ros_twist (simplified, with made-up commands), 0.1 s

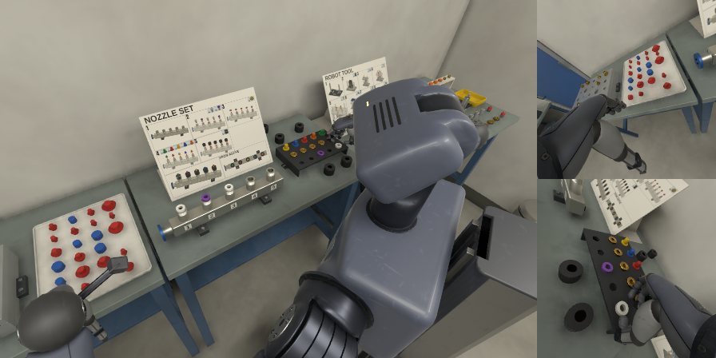R 334 -581 52, 0 1 -100, 94 33 0, 21, tips 17 22 107, 17 72 108, 6 44 74, -10 40 66, -21 39 59. L 471 389 168, 0 0 -100, -100 0 0, 96, tips 15 12 123, 21 -106 124, 4 -106 125, -13 -107 122, -28 -104 102. Base. Camera 56 359 761, 39 -60 -70, -83 -56 1

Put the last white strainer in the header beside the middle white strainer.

right_twist: {linear: {x: 0.005, y: -0.001, z: -0.041}, angular: {x: 0.00, y: 0.00, z: 0.00}}
right_gripper: {position: 0.021}
right_thumb: {thumb_x: 0.000, thumb_y: 0.000, thumb_z: 0.000}
right_index: {index_x: 0.000, index_y: 0.000, index_z: 0.000}
right_middle: {middle_x: 0.000, middle_y: 0.000, middle_z: 0.000}
right_ring: {ring_x: 0.000, ring_y: 0.000, ring_z: 0.000}
right_little: {little_x: 0.000, little_y: 0.000, little_z: 0.000}
left_twist: {linear: {x: 0.000, y: 0.000, z: 0.000}, angular: {x: 0.00, y: 0.00, z: 0.00}}
left_gripper: {position: 0.096}
left_thumb: {thumb_x: 0.000, thumb_y: 0.000, thumb_z: 0.000}
left_index: {index_x: 0.000, index_y: 0.000, index_z: 0.000}
left_middle: {middle_x: 0.000, middle_y: 0.000, middle_z: 0.000}
left_ring: {ring_x: 0.000, ring_y: 0.000, ring_z: 0.000}
left_little: {little_x: 0.000, little_y: 0.000, little_z: 0.000}
cmd_vel: {linear: {x: 0.000, y: 0.000}, angular: {z: 0.00}}
